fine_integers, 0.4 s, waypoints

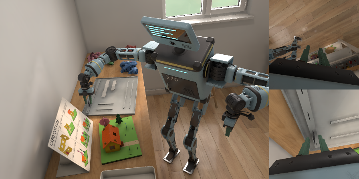R 475 -601 53, 17 11 -98, -55 83 0, 30. L 331 417 152, 0 0 -100, 100 0 0, 30. Base. Camera 1228 553 1036, -62 -54 -57, -60 79 -10
47525,-60067,5341,-8520,28212,890,2974,33107,41750,15226,-22212,-22188,-46,2988,0,0,0

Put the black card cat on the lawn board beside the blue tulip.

47520,-60063,4241,-8493,28193,836,2974,33114,41745,15190,-22206,-22185,-38,2988,8,-7,-2
